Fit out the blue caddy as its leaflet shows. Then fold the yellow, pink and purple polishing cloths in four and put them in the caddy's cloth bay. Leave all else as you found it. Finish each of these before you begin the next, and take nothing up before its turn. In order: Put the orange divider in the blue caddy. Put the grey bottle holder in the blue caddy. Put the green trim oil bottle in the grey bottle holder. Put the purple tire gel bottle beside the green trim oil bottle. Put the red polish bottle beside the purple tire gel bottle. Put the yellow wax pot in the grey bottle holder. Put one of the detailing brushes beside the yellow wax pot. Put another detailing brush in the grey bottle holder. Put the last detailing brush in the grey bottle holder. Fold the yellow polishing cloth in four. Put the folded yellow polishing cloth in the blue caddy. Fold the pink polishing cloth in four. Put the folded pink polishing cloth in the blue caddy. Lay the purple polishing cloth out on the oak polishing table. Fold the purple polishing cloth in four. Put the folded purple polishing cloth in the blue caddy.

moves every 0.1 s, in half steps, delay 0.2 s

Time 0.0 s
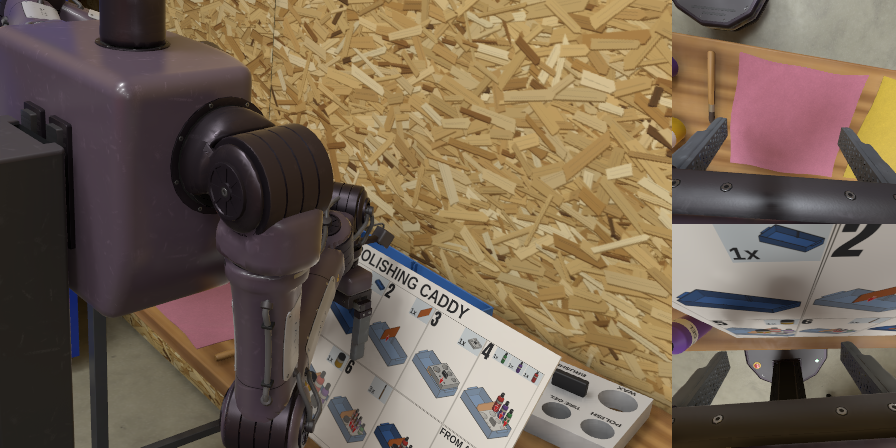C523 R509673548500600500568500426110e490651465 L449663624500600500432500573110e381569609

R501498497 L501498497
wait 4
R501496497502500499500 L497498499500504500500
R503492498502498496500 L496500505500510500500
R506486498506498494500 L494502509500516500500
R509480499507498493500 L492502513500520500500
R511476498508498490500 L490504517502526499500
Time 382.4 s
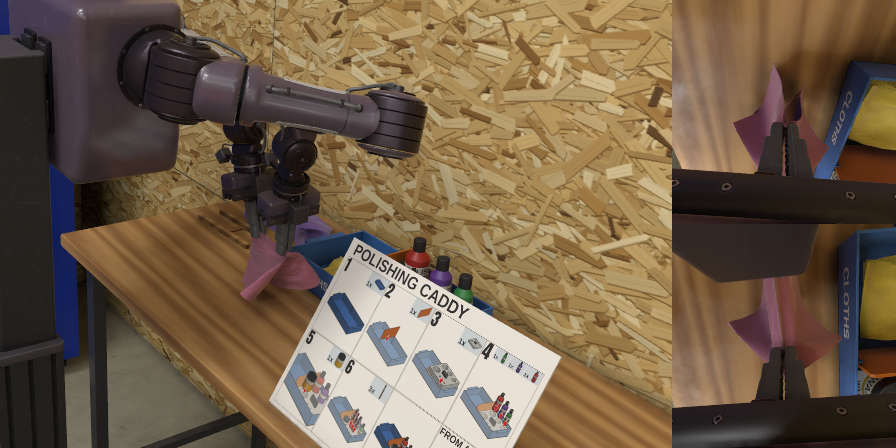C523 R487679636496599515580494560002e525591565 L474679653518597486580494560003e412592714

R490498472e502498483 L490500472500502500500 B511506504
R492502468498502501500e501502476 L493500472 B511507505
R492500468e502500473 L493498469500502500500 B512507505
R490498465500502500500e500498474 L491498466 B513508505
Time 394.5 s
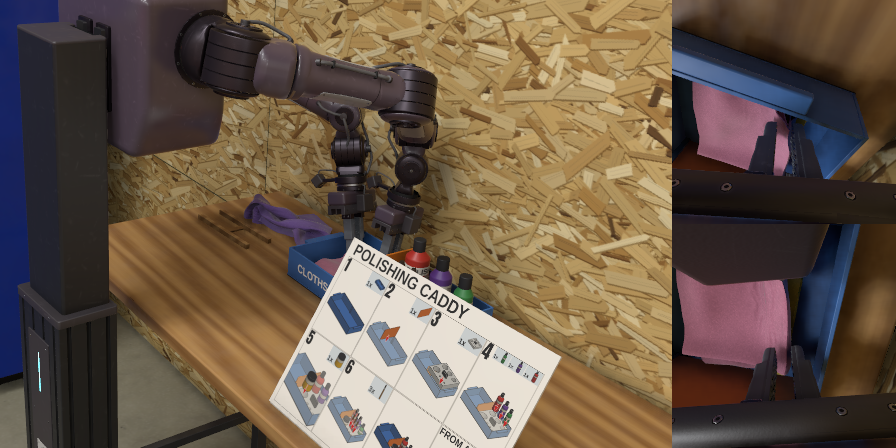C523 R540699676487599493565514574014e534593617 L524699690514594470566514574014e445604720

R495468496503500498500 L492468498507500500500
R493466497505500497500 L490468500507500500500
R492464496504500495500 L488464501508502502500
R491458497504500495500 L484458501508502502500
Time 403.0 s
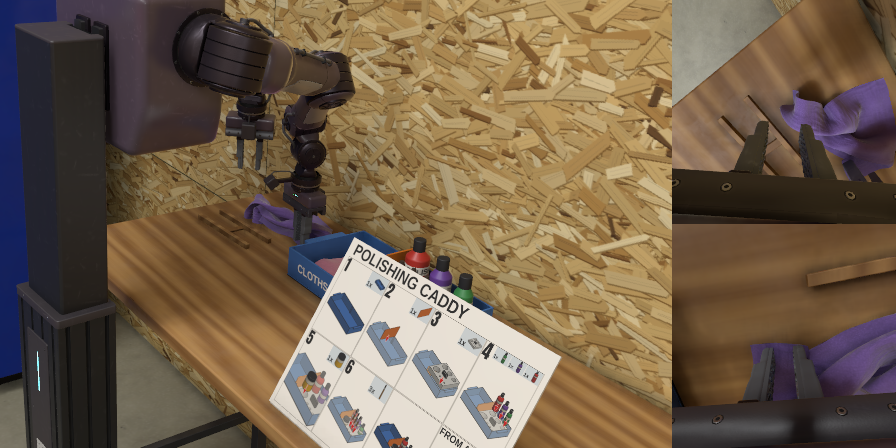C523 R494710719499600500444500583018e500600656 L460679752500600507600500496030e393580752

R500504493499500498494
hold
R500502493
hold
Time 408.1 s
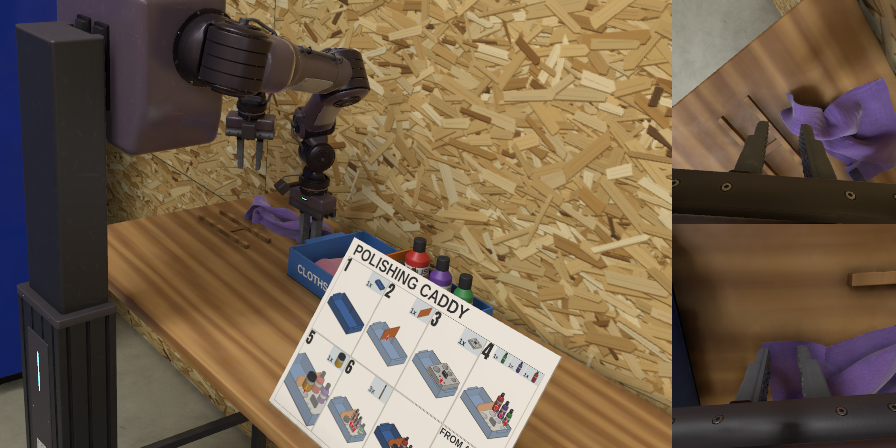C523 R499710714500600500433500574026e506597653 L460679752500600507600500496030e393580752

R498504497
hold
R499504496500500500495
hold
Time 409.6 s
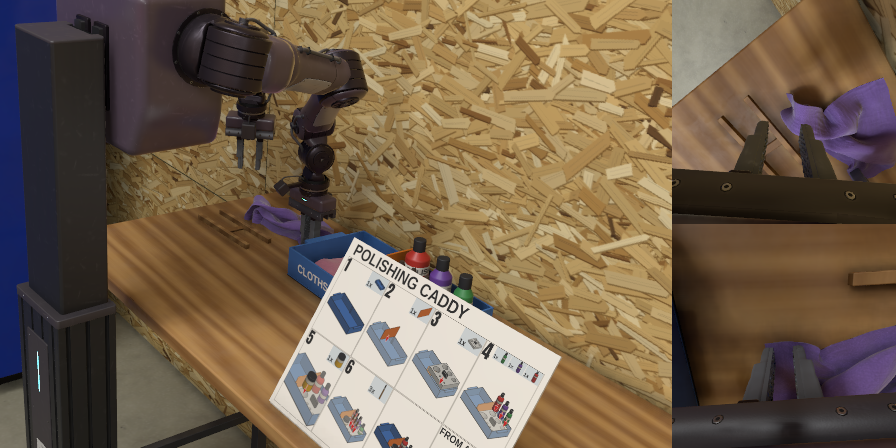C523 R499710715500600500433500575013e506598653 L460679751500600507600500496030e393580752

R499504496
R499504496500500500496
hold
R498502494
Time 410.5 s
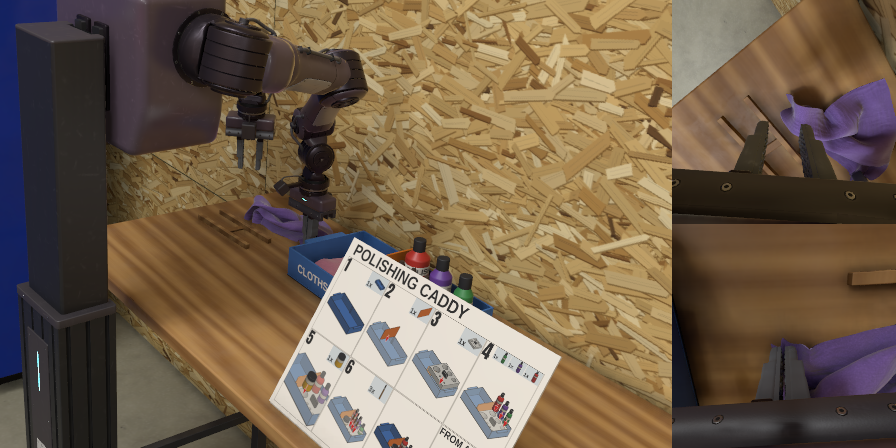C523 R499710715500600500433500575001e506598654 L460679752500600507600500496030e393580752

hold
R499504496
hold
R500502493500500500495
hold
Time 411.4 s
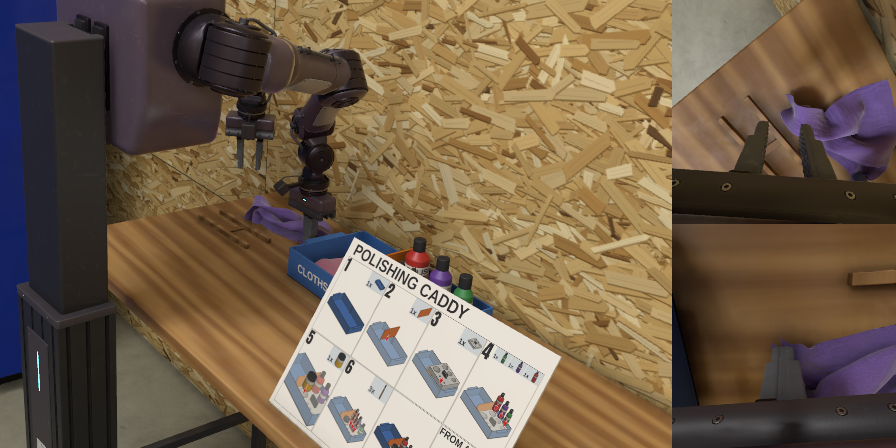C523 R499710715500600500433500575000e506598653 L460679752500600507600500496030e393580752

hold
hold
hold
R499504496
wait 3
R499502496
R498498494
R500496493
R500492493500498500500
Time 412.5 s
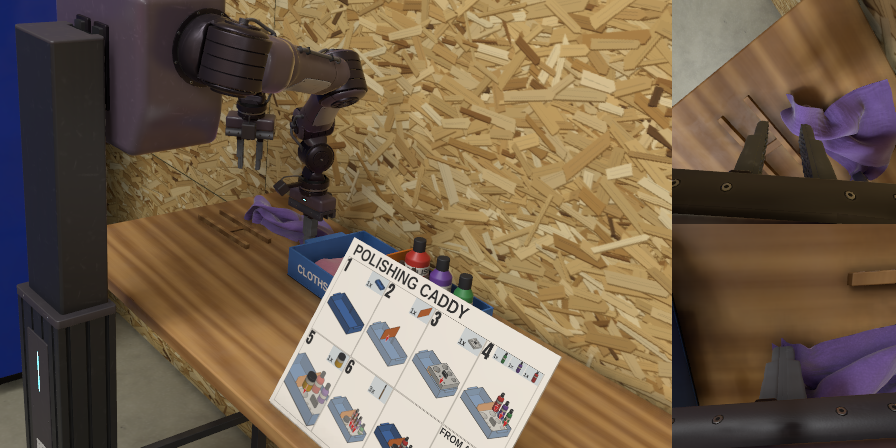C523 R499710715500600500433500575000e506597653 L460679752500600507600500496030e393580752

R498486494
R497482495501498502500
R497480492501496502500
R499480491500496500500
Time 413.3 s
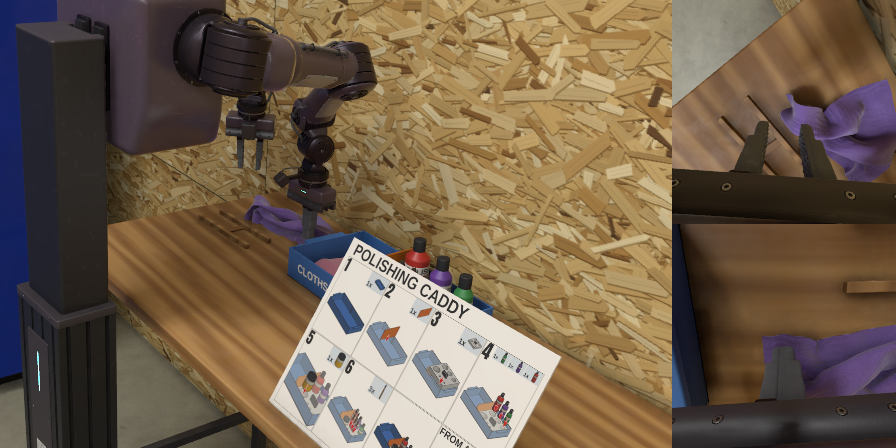C523 R498704713500600500431500572000e510593652 L460679752500600507600500496030e393580752

hold
R499500496502502499517
R499500496502504499534
R501502497
R499502498
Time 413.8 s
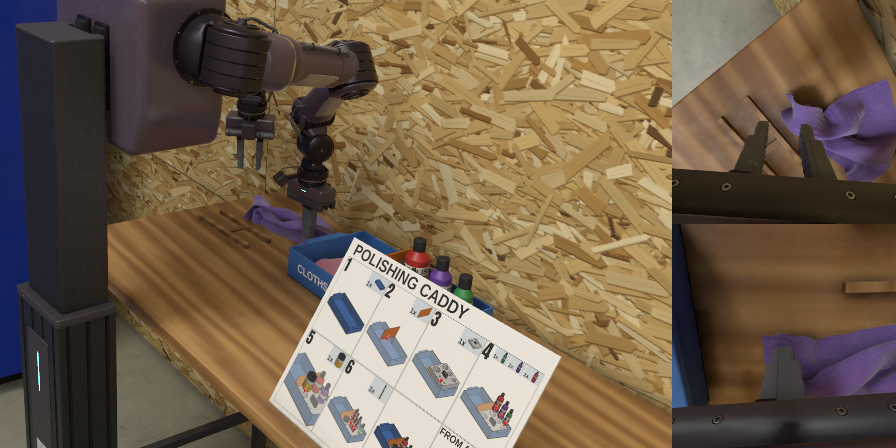C523 R498704713500600501432500573000e510593652 L460679752500600507600500496030e393580752

R499502498
R500502500
R500504500
R500506500
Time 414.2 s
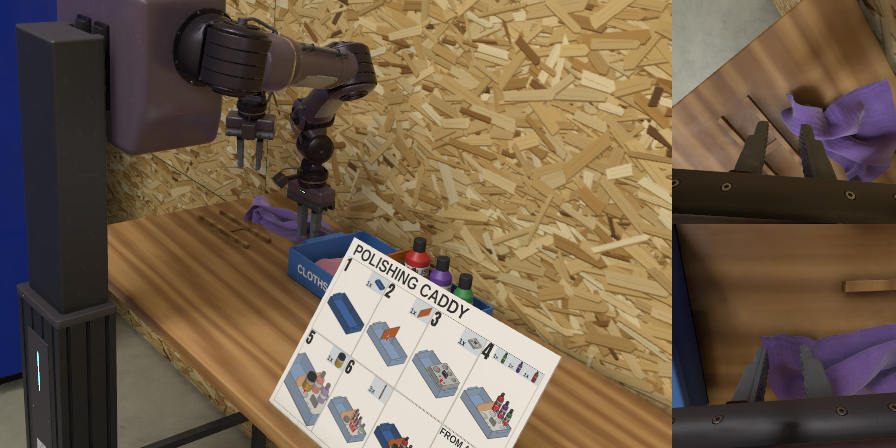C523 R498705714500600500432500573034e509594652 L460679752500600507600500496030e393580752

R499508498
R499512498
R501512497
R501510497
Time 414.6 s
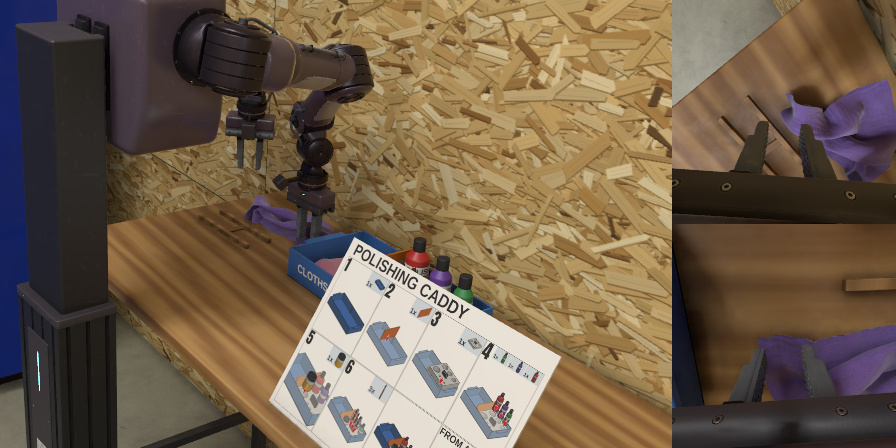C523 R498707714500600500432500573034e508595653 L460679752500600507600500496030e393580752

R501508497
R501504497
hold
R498500497
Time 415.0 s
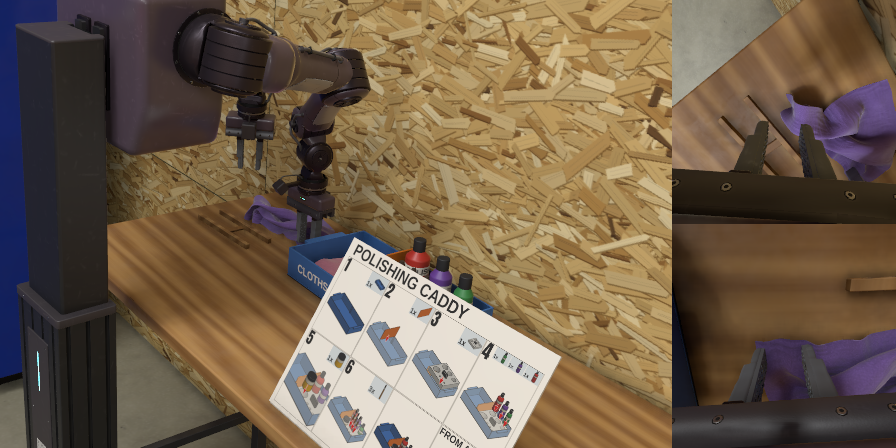C523 R498710714500600500432500573034e507597653 L460679752500600507600500496030e393580752

hold
hold
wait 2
R499502496
R499504496
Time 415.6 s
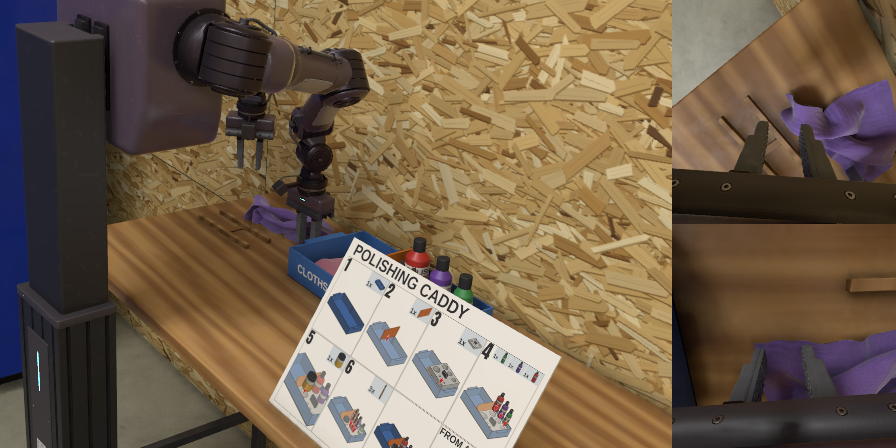C523 R498710715500600501432500573034e506597653 L460679752500600507600500496030e393580752

R499504496
R499506496
hold
R499506496500500500493
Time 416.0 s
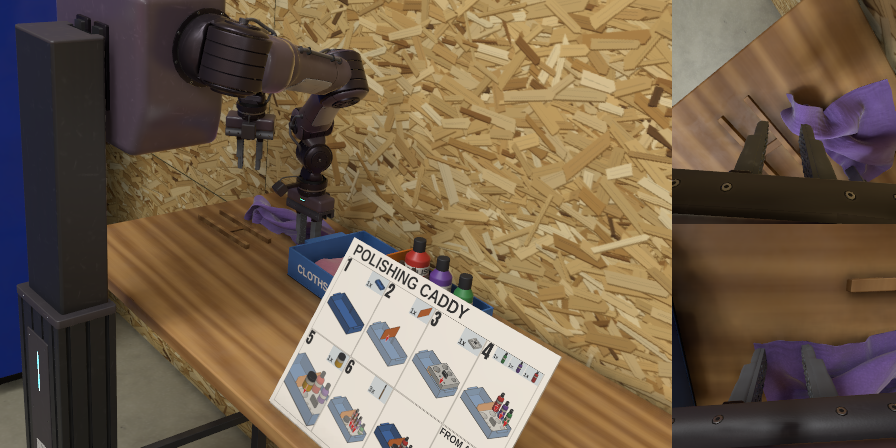C523 R498710715500600501432500573034e506597653 L460679751500600507600500496030e393580752

R499504496
hold
R499504496500500500504
hold
hold
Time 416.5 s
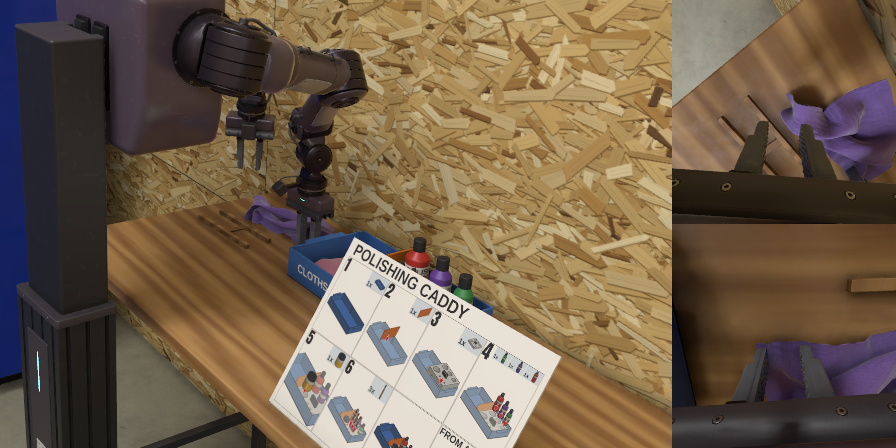C523 R498710715500600500432500573027e506597653 L460679752500600507600500496030e393580752

R499504496500500500494
hold
hold
hold
R501506494
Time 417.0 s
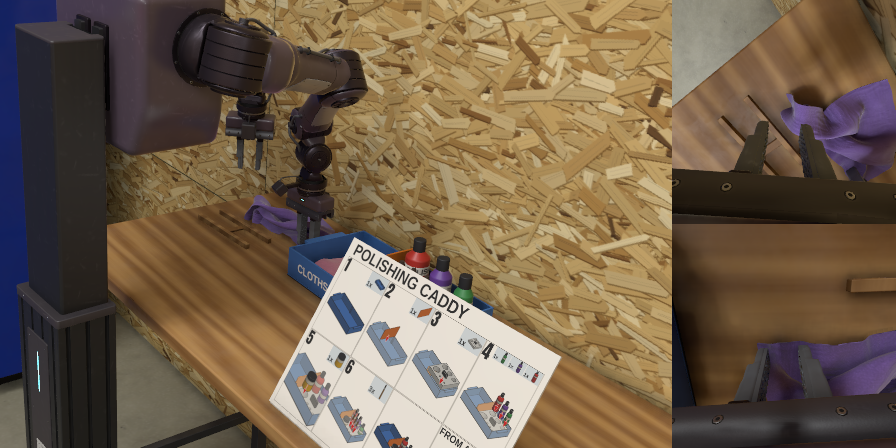C523 R498710715500600500432500573022e506598653 L460679752500600507600500496030e393580752

hold
R501504494500502500494
hold
hold
hold
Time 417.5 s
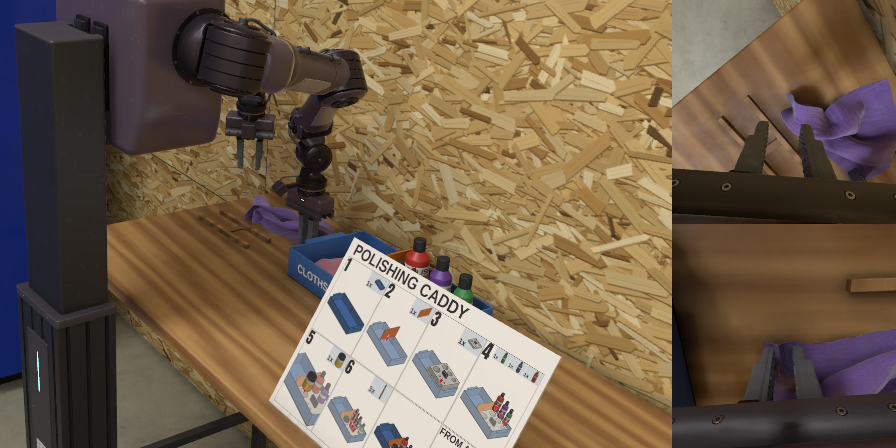C523 R498710715500600500432500573016e506598653 L460679752500600507600500496030e393580752

R499506496500500500494
hold
R501504494
hold
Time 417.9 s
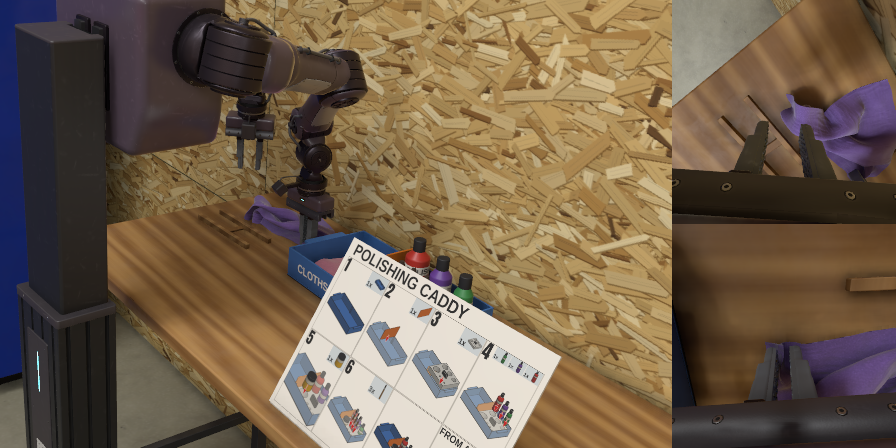C523 R498710715500600500432500573011e506598653 L460679751500600507600500496030e393580752

R499504496500500500497
hold
hold
hold
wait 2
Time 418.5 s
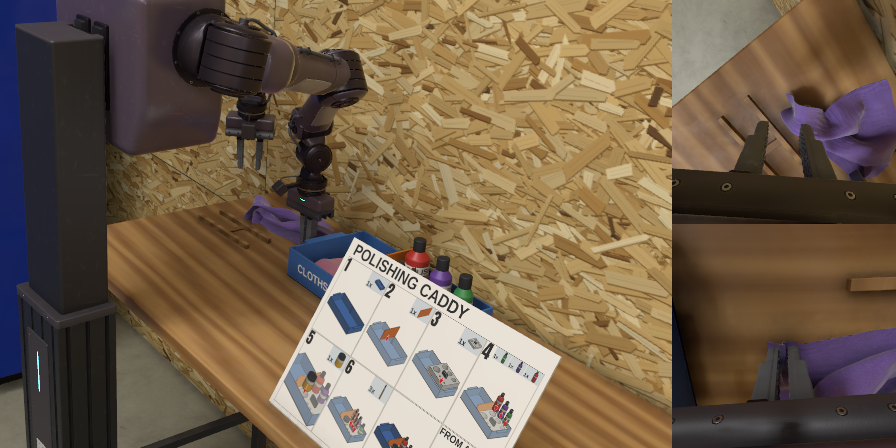C523 R498710715501600500432500573007e506598653 L460679752500600507600500496030e393580752

hold
hold
hold
hold
R499506496
hold
R499504496
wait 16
R499506496
hold
R499504496
hold
hold
hold
hold
hold
hold
hold
hold
hold
hold
hold
hold
hold
R499506496
hold
R499504496
hold
hold
hold
hold
hold
hold
hold
hold
hold
hold
hold
hold
R499506496
hold
hold
R499504496
hold
R499502496
hold
hold
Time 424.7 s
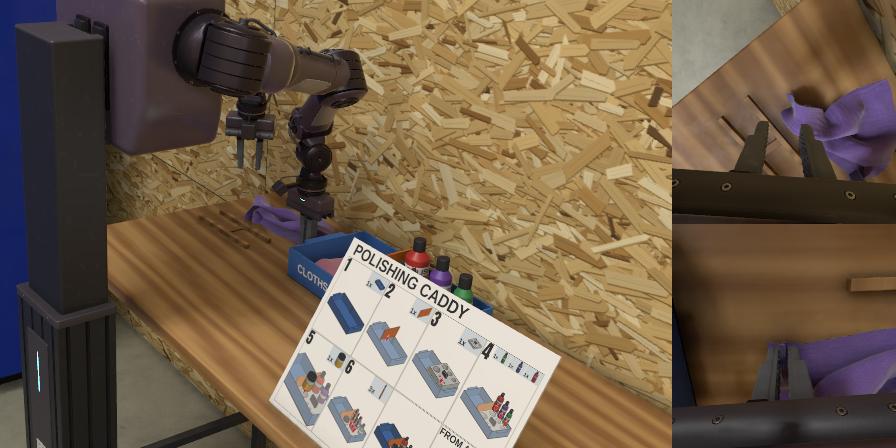C523 R498710715500600500432500573007e506598653 L460679752500600507600500496030e393580752

hold
hold
hold
hold
R499500496
R499498496
hold
R499498496500500500495
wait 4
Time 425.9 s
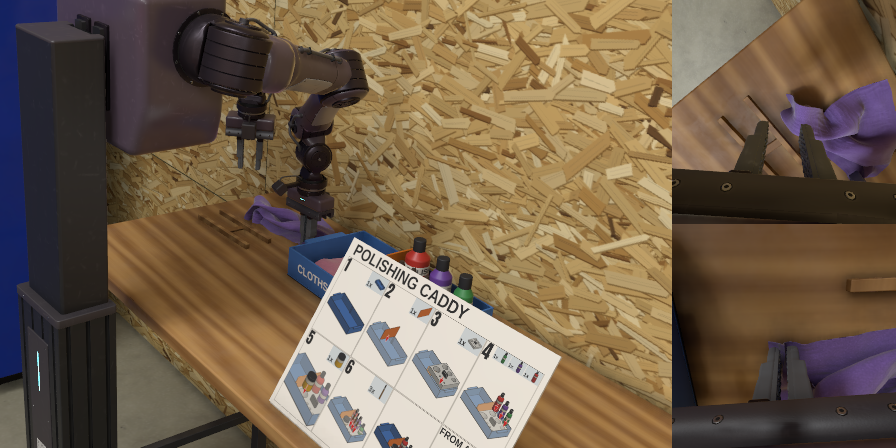C523 R498710714500600500432500573006e506597653 L460679752500600507600500496030e393580752

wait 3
R499496496 L499498496500500500504
R499492496500498500500
R498488494 L502500496
R496486491500498500500 L502500496502502499500
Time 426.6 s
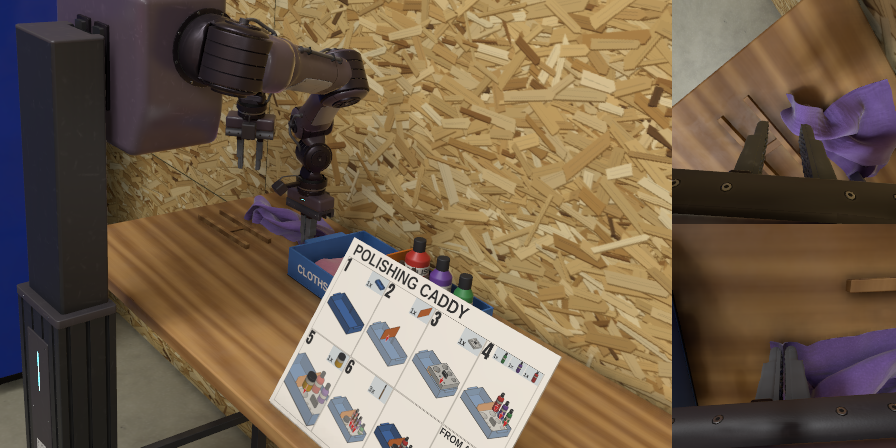C523 R498710714500600500432500573002e506597653 L460679751500600507600500496030e393580752

R494484487500496500500 L504500495
R491482484501494502500 L505500494500502500500
R488484479501492502500 L509502492500502500500
R486486476500488500500 L510502493501504502500
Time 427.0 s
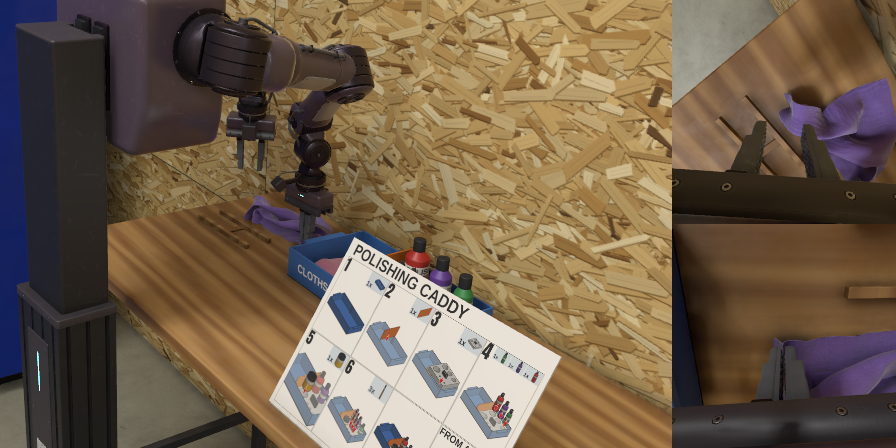C523 R496706712500600500429500571002e510594652 L461680751501600507600500494034e394580752

R482488471500486500500 L513502494503504501500
R478488469500486500500 L513504491502504499500
R477490467500484500500 L515504490500506500500
R476490465498484501500 L518502490500506500500
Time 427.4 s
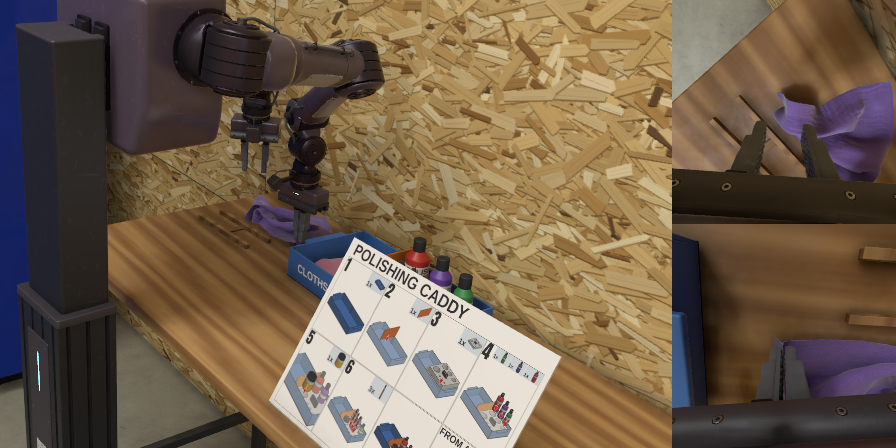C523 R492704707500600501423499564002e514591649 L464681750501600508600500492034e397580752

R476492465498484501500 L518504490502506499500
R476494468500484500500 L516504489502506499500
R478496469500486500500 L516504489503506501500
R477496470500486500500 L516504489503506501500
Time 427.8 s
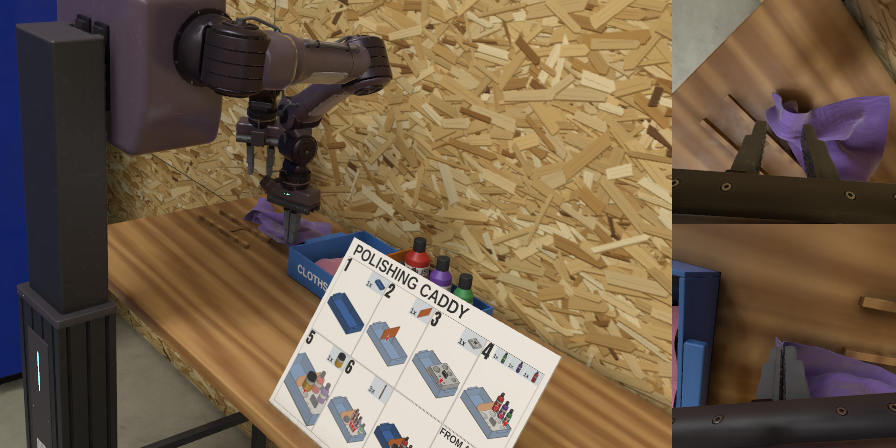C523 R487702700500600500415500553002e516589647 L467682748501600508599500487034e400581751

R477498470500486500500 L516506489502506499500
R478498472500486500500 L515506487502506499500
R477498474500488500500 L515506487502506499500
R477498474500488500500 L515506487500506500500
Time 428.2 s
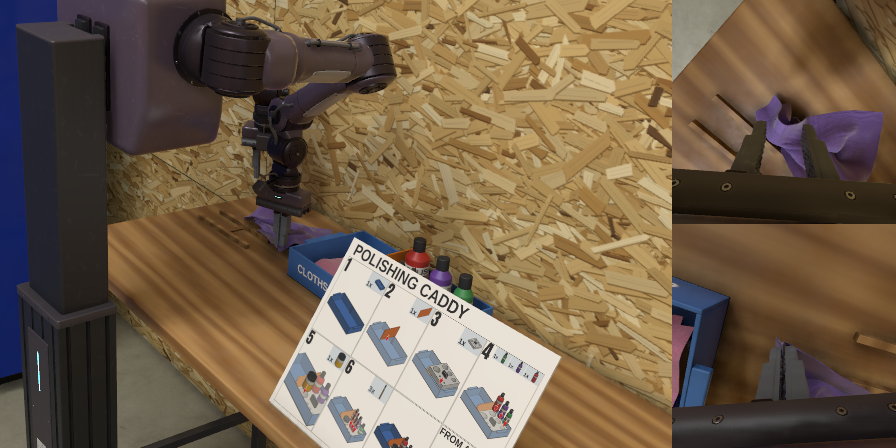C523 R482702694500600500410500544002e517588646 L471684746502600510598500482034e405582751

R480500475500488500500 L512506489500504500500
R486500480500490500500 L510504490502504499500
R490498485500494500500 L509502492502504499500
R492498488500496500500 L505500494
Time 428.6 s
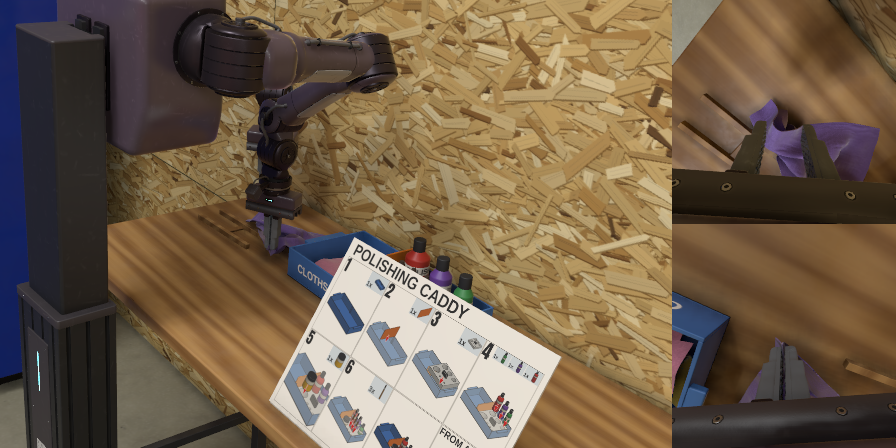C523 R478702690500600500407500536002e518587646 L474685744503599510598499479034e408583750

R494500492 L502500496
hold
hold
R501498497
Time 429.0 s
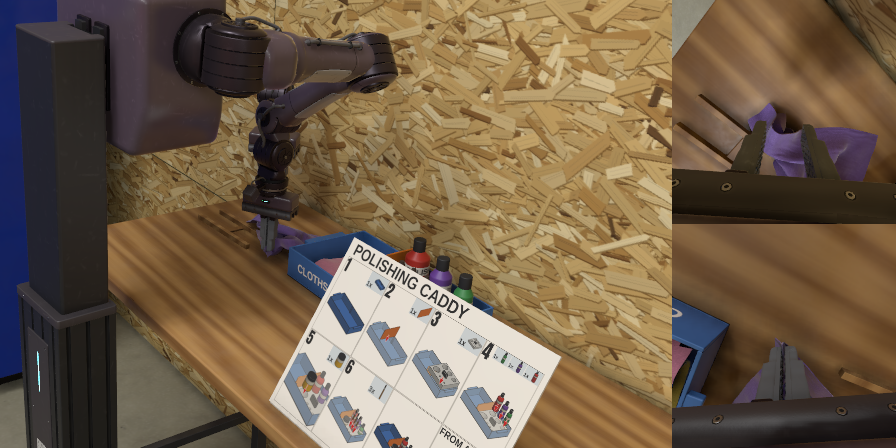C523 R477702688500600500406500535002e518587646 L475686744503599510597499478034e408583750

L502498496
R501498497502500499500 L507500493501502502500e517494496
R501498497504500499500e502496499 L514504488
R501498497508502497500e502496499 L522506482503502501500
R501498497509502496500 L528510478504502499500
R499500498509502496500 L538512474504504499500
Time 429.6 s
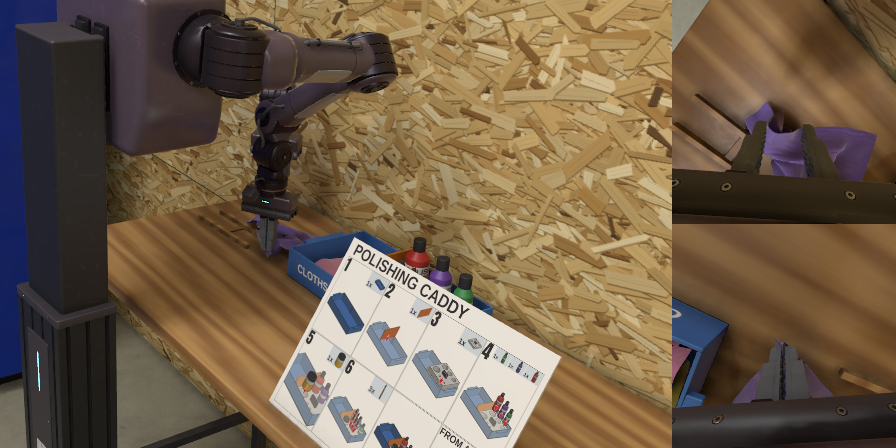C523 R477702688501600502406500535002e518587645 L478686743502599511597500477034e413583748

R499498498511504495500 L544512469504504499500
R499498496512504496500 L543516468504504499500
R499498496511504498500 L542518469503504498500
R501500497509504496500 L540518470503504498500
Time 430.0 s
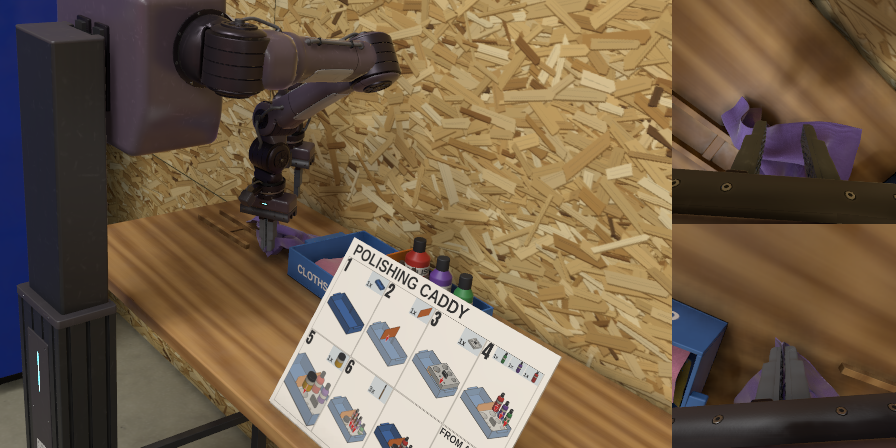C523 R477702689504599510407500537002e520587644 L486690737503599514597501474034e423586744

R499500498508502497500 L536518471504504499500
R499498498506502498500 L531518474
R499498498505502497500 L529520475502502499500
R498500497505500497500 L529522475502502499500
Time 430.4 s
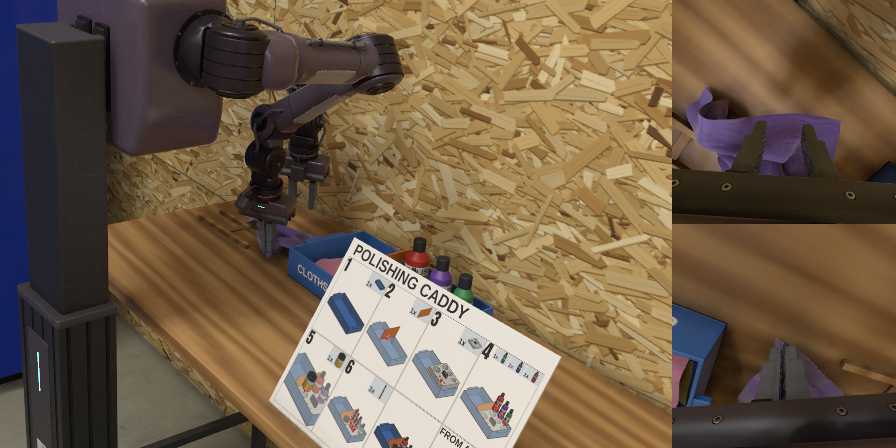C523 R477702688507598516408500540002e520587643 L495694731504599516596501471034e431590738

R498500497503500498500 L527520476503502498500
R499498498503500498500 L522516480
R499498498504500499500 L519514485502502499500
L514510488
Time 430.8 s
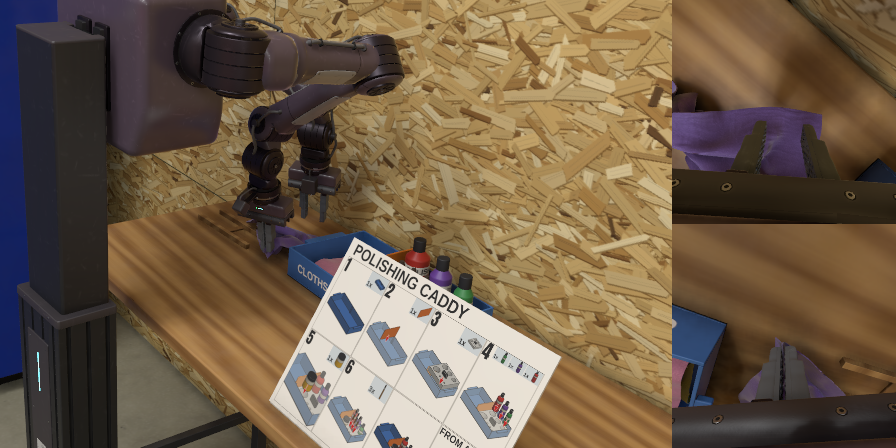C523 R477702688509598519408500540002e520588643 L501699726505598517595500470034e437594733

L509506489
hold
L501500497
hold
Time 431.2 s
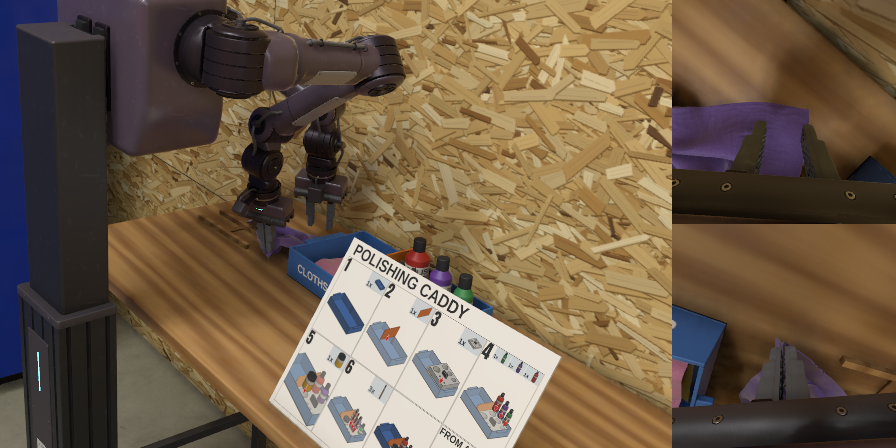C523 R477702688509597521408500540002e521588643 L505701724505598518595500469034e440595730

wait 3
R498498501 L497498499
hold
L497498499
hold
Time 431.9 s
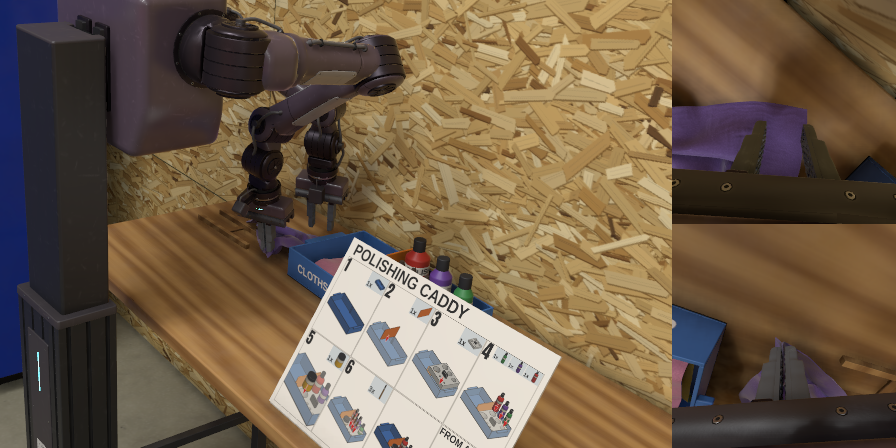C523 R477702689509597521409500540002e521588643 L505702724505598518595500469034e440596730

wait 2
L499500498
L497504499
L497508499
L500510500
